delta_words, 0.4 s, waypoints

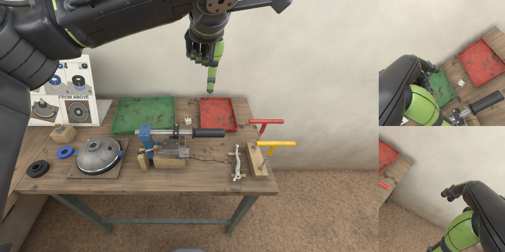R 429 171 275, -2 100 0, 3 1 100, 96, tips 15 -12 123, 24 105 124, 6 106 125, -10 40 67, -21 39 60. L 46 225 386, 0 100 0, 0 0 -100, 72, tips 15 12 123, 15 -106 124, 6 -44 75, -10 -40 67, -21 -39 60. Base. Head 0 47. Camera 1356, 0 73 68, 100 0 0

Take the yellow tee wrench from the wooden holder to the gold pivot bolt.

R left 3 down 50 away 1 tipnear 1 cw 5 tipleft 5t500500500i500500500m499500500r500500500l500500500 L right 0 close 1t500500500i500500500m500501500r500500500l500500500 B500500500
